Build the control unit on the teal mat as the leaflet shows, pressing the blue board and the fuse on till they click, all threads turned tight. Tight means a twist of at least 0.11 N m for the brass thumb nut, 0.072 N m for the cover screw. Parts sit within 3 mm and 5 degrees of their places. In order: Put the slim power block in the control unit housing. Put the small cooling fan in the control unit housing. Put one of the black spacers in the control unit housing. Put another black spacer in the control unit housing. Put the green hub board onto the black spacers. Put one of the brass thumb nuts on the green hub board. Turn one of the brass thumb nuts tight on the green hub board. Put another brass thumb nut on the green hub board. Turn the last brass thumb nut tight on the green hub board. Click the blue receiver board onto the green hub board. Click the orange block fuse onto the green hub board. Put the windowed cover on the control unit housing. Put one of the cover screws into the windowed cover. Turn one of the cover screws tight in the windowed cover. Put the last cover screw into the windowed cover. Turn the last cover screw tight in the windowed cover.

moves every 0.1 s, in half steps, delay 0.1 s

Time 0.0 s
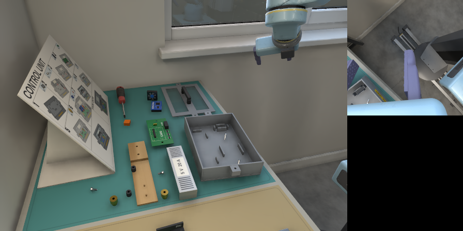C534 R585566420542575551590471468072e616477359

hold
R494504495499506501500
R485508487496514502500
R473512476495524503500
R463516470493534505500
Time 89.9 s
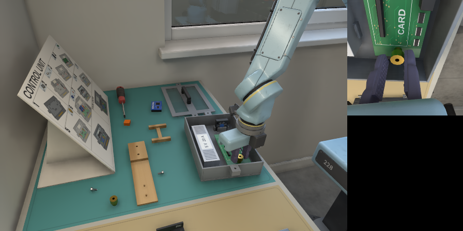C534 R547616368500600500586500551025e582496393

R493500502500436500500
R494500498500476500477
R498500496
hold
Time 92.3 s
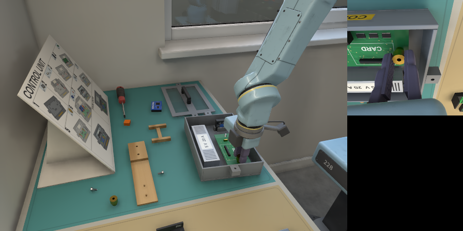C534 R545616365500600500529500404015e581492373

R497502497499536499500
hold
R500502497500504500500
hold
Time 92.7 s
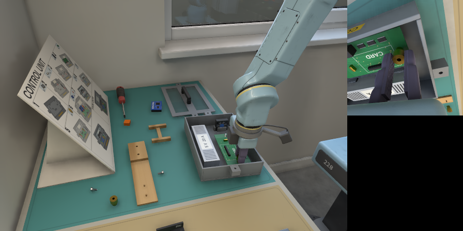C534 R545616365500600500503500400015e581492371

hold
R499502499500524500500
R497502497500544500500
R497502497500532500500
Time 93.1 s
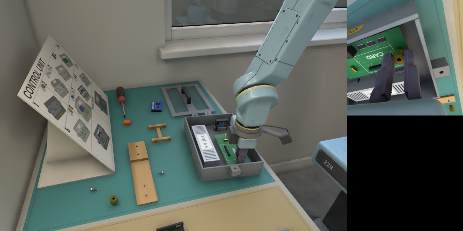C534 R545616365500600500496500400015e581492370

R500502497500514500500
R500502497
hold
R500500500500500500500
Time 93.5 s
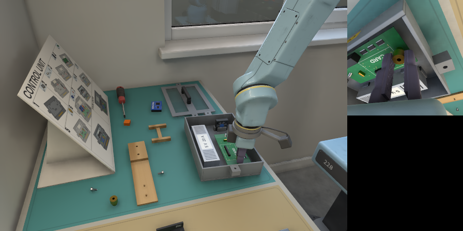C534 R544616365500600501482501402015e581492368

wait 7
R500500500500500500510
hold
hold
hold
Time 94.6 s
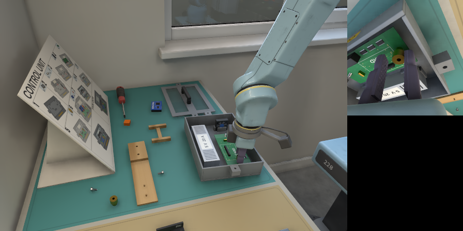C534 R544616365500600501482501402026e581492368

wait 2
R500500497
R498496493
R495476493
R490456494497498500500
R472456489497488500500
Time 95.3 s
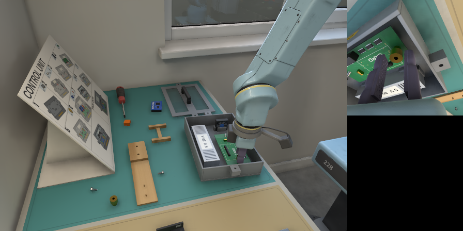C534 R544615364500600501482501402026e582491368

R448472480500476500500
R423490469501464499500
R406502462500454500500
R393506458499450501500
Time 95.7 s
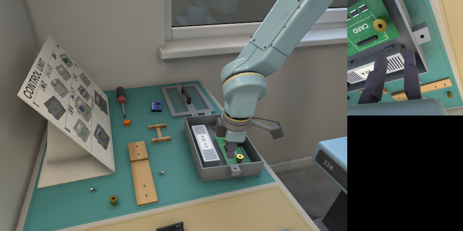C534 R533607360500600500499500400026e582492368

R387506456499448501503
R384506456500446500500
R386508457500448500500
R388508457499450501500
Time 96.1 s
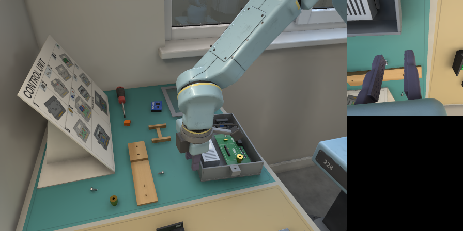C534 R509608351501600500537500407029e568504367

R393508458499450501500
R402506463499454501500
R413506468500460503500
R423506472500464503503
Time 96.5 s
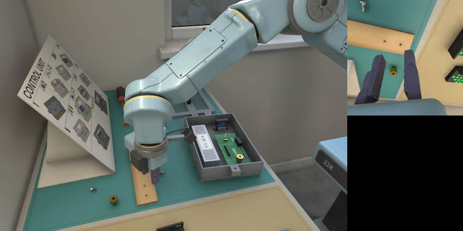C534 R486609342501600500568499427029e555522363

R432510474500468500500
R442514478500474500500
R462524485499482501500
R480534493
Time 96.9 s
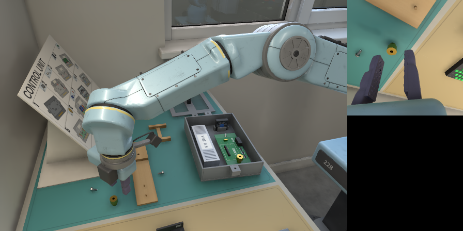C534 R471611336501600500584500446032e547541356

R492526500
R497510500501500501500
hold
hold
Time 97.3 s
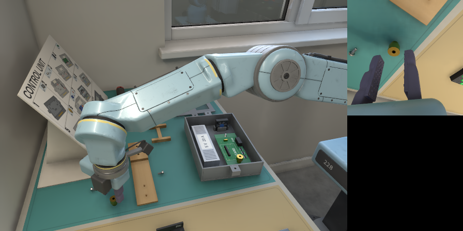C534 R468616335500600500586500449032e546548355

R496510504
R492520506
R492524506
R496518502
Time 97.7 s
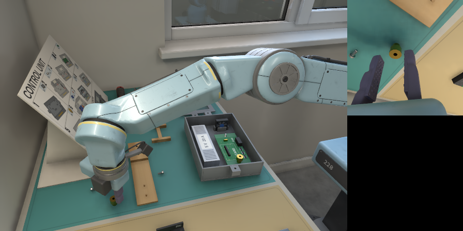C534 R468618336500600500586500449032e545550355

R499510501
hold
hold
R500500500500500500468
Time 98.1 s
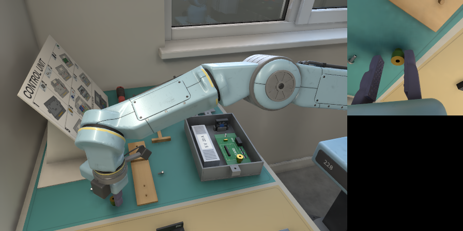C534 R467621336500600500586500449032e544553355

hold
hold
hold
hold
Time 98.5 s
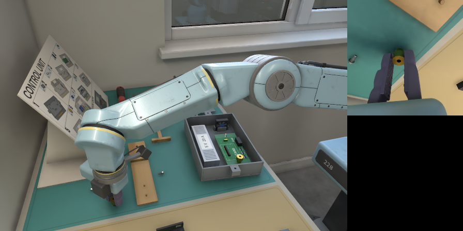C534 R467621336500600500586500449016e544553355

hold
hold
hold
R501474501
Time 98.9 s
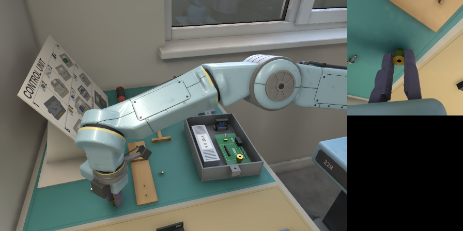C534 R467621336500600500586500449015e545553355

R504448504
R521438516
R540450530
R555464544
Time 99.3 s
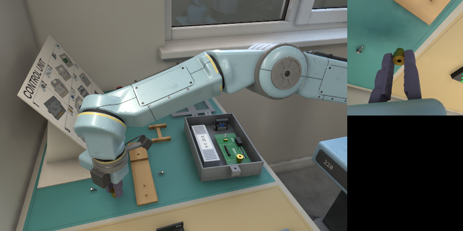C534 R469613338500600501586500449015e546545356

R564484546e535414557
R568494550
R580492560
R593490570
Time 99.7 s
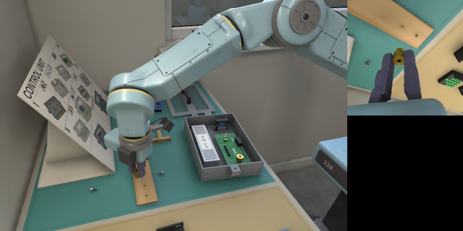C534 R480608346500600500586500449015e554525368

R598492574
R599492575499498499500
R599492575
R599492575
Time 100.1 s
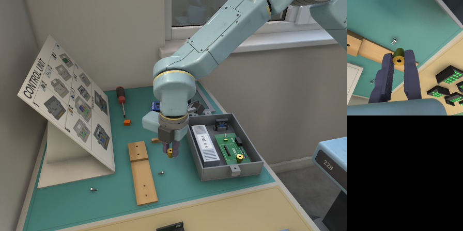C534 R503606363500600500586500449015e567508380

R599492575
R596492575
R595492574
R592494571
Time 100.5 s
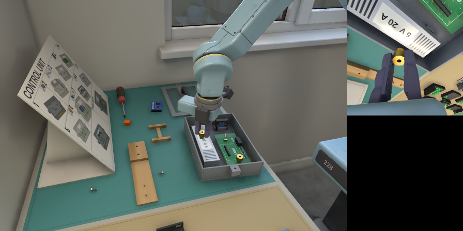C534 R524604380500600500586500449015e581496389

R576508556
R555524541
R530538524
R512542511
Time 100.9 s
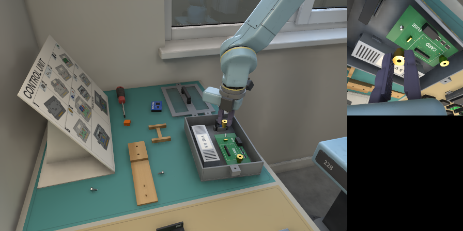C534 R541606392500600500586500449015e590491395

R501528501
R501510499
hold
hold
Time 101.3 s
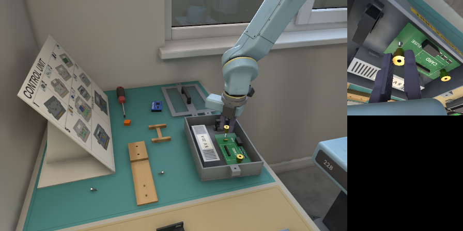C534 R542612393500600500586500450015e587493396

hold
R500500503
R502502504
hold
R501504501
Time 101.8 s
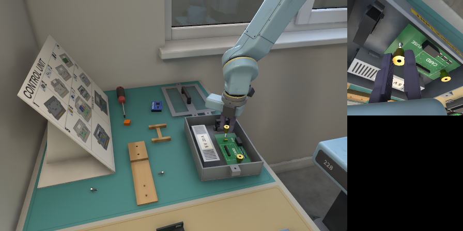C534 R543612394500600500586500449015e587494397

R500506500
R500508500
R500510500
R500510500
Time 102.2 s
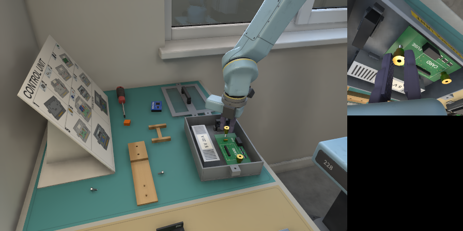C534 R543613394500600500586500449015e587494397

R499510499
R500510500
hold
R500500500
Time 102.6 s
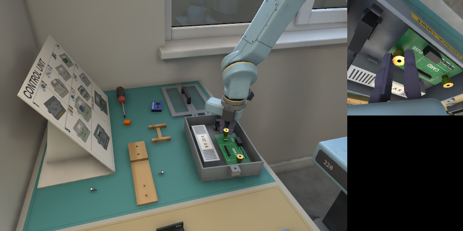C534 R543615394500600500586500449015e585495397

hold
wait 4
R499500499500546500500
R496500496501592499500
R494502495501608499500
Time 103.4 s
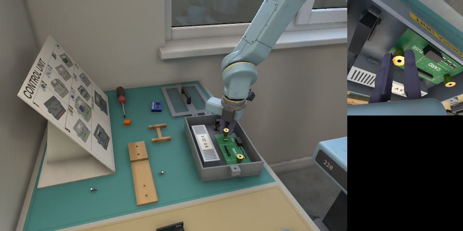C534 R543615394500600500579500439015e585495395

R494502498501608499500
R493502499501608499500
R492502500501610499500
R493502502501608499500
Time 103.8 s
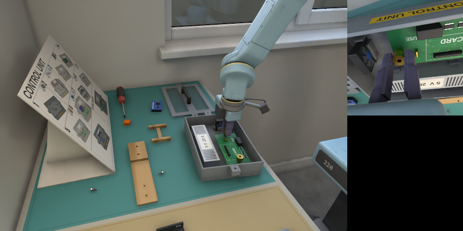C534 R541615393500600500519500402015e582494386

R493502505501610499500
R495502506500610500500
R495502506501608499500
R496502507501608499500
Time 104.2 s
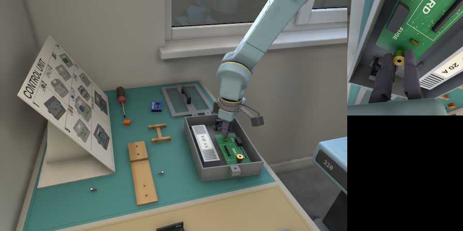C534 R540615393500600500433500426015e579495378

R498502509500608500500
R499502510500608500500
R502502510501608499500
R502502510501610499500
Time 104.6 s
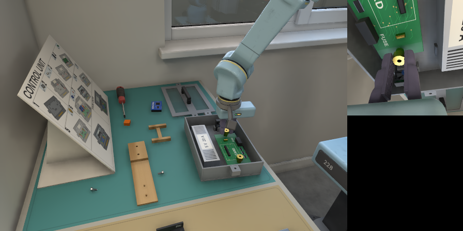C534 R539615394500600500400500498015e576496370

R505502510501608499500
R506502508501608499500
R507502507500608500500e487516464
R509502505500610500500e485518463
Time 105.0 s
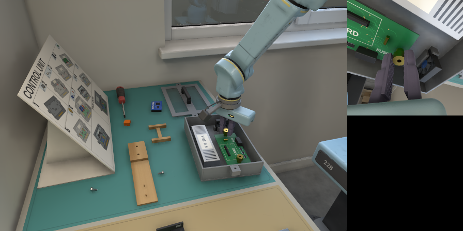C534 R539615396500600500430500572015e573499361

R509502505501608499500e485522457
R510502504501608499500
R510502501501602499500
R507502501501564499500
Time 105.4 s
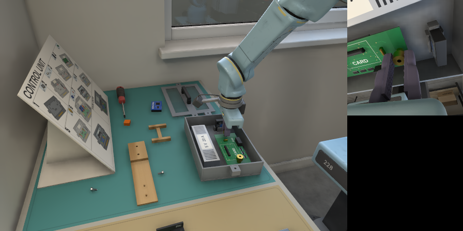C534 R541615396500600500505500600015e571503351

R504502501500522500500
hold
hold
R503502505501498499510
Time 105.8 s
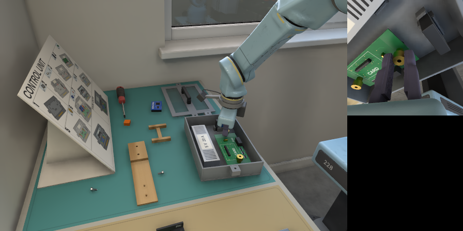C534 R541615396499600500534500594015e570505347

R503502508501490499509
R499502507499452499500
R493502502499412499500
R490500499500394500500
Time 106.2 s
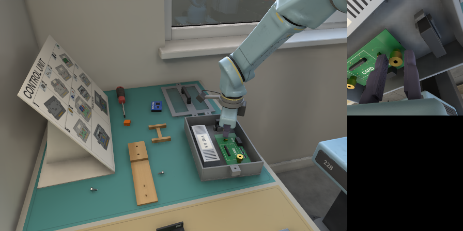C534 R541615398500600500520500598025e570505350

R490500496499392501500
R490500496497392500500
R490500494500390500500
R492500491500392500500
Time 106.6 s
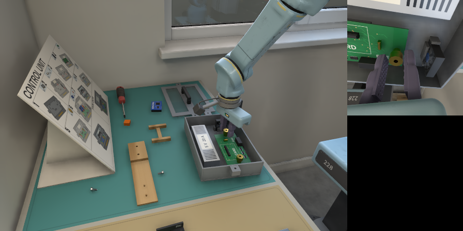C534 R539616397500600500442500582025e572500360

R495498490500392500500
R498500490500392500500
R499500489500392500500
R501500490500394500500
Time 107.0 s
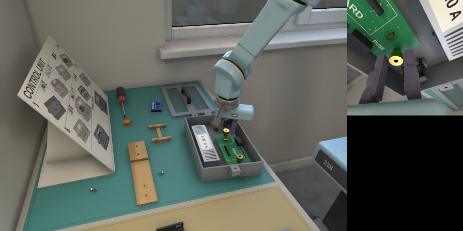C534 R538616395500600500401500513025e575497368

R504500490499392499500
R505500488499392499500
R508498491499392501500
R508498494499392501500
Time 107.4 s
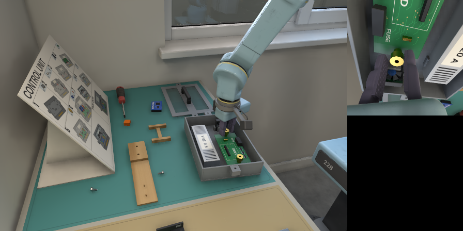C534 R539616393500600500416500445025e578496376

R510500495500390500500
R511502497500392500500
R511500499500392500500
R510498504499392501500
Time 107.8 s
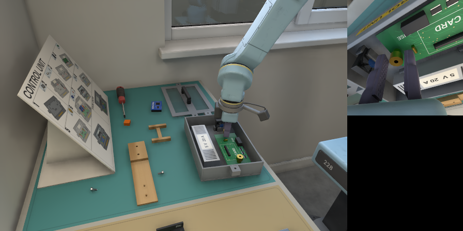C534 R541616392500600500494500400025e581495384

R510500504499390501500
R510500506499392501500
R507500507500394500500
R505500510500392500500
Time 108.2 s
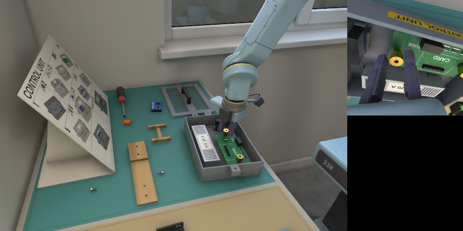C534 R543615393500600500569500428025e584495392

R503500511499392501500
R502500513499392501500
R501500511500390500500
R496500510500390500500
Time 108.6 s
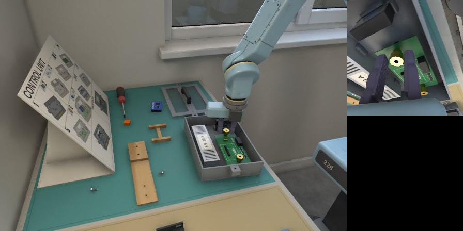C534 R544615395500600500600500501025e587496402

R495500509499398501495
R495500503499438501500
R494500498500480500475
hold
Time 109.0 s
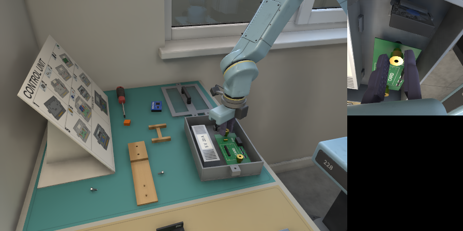C534 R543615396500600500577500564020e589499409

hold
hold
R500500500500508500500
R501500496500546500500
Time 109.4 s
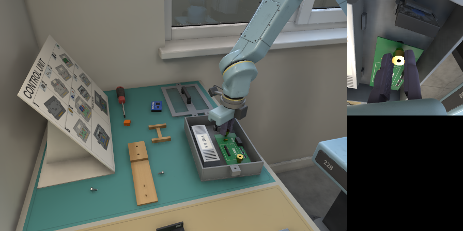C534 R542615396500600500576500565016e588499409

R502500494500588500500e494490473
R502500491500610500500
R501502493500616500500
R498502493501618499500
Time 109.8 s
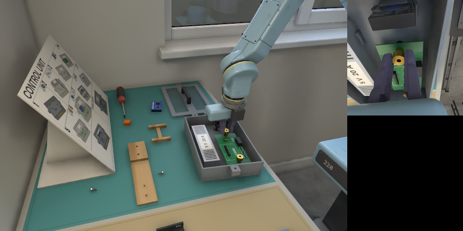C534 R543615395500600500597500525016e587497404

R497502492501618499500
R495502493500618500500
R494502495500618500500
R493502496500620497500
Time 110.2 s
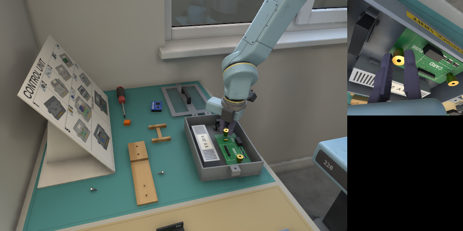C534 R543615393500600500574500433016e585495394

R493502499500616497500
R492502500501618499500
R492502503501618499500
R493502505500618500500
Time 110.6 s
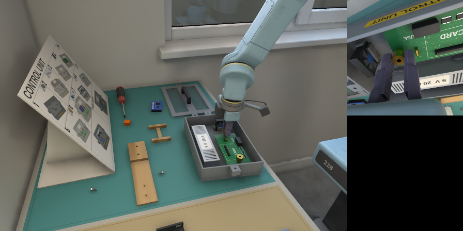C534 R541615393500600500495500400016e581494385

R495502506500616500500
R495502509500616497500
R498502509500616497500
R499504510501620499500
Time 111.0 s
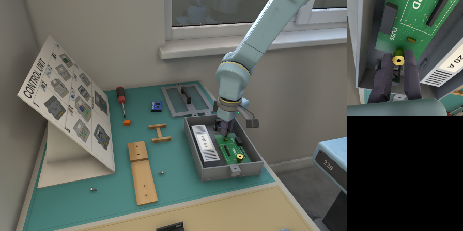C534 R539615393499600500427500432016e578495376

R501504511501618499500
R503504511501618499500
R505504510501616499500
R506504508501616499500e485514463
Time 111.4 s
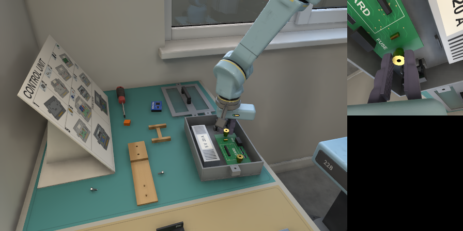C534 R539615395500600500403500526016e575497367

R507504507500616500500
R509504505500618500500
R509504505501616499500
R509504502501618499500
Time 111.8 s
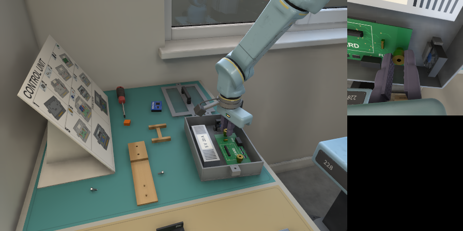C534 R540615396500600500449500586015e573500358

R509504502501612499500
R504504501500572500500
R501504501500528500500
hold
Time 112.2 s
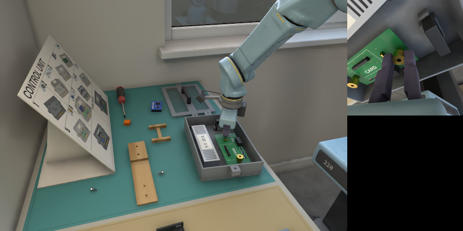C534 R541615396500600500529500596015e570505348

hold
R502504507501498499510
R502504510501490499509
R498504509500454500500
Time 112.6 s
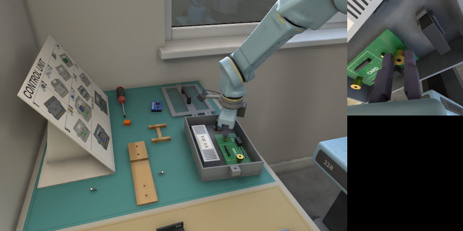C534 R542615396500600500534500594015e569506347

R493500502499412501500
R490498499500392500500
R490500496500392500500
R490500494499392499500
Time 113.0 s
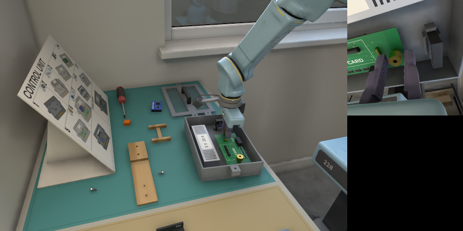C534 R540616398500600500480500598025e571502355

R491500495500390500500
R494500492500392500500
R495500490500392500500
R497500489497390500500
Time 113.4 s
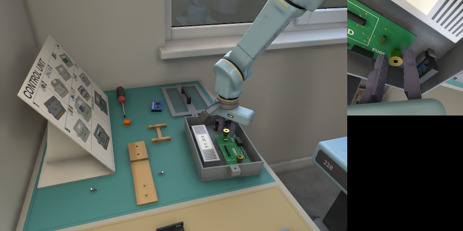C534 R539616396500600500415500553025e574499364

R499500489499392499500
R501498490500392500500
R502500489500392500500
R505500491499394501500
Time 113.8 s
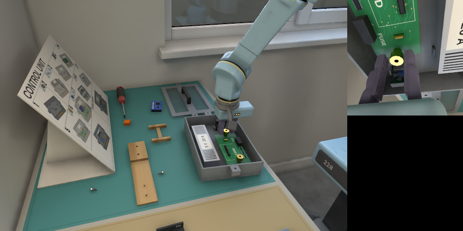C534 R538616394500600500402500482025e576496372

R508500491499392501500e517492544
R511500494500392500500e515494543
R510500495500392500500e513496536
R510500498500392500500e513498536
